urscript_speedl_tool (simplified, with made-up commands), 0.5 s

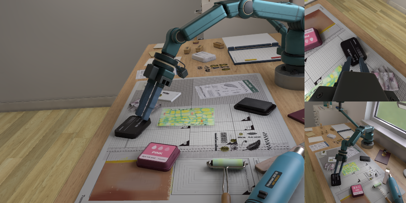R -74 377 783, -50 81 -31, -53 -1 85, 25. Camera 412, -5 40 91, 99 12 0

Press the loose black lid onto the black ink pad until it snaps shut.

speedl(in_tool([0.005, -0.030, 0.001, -0.39, 0.01, 0.59]), a=5)
rq_move(175)
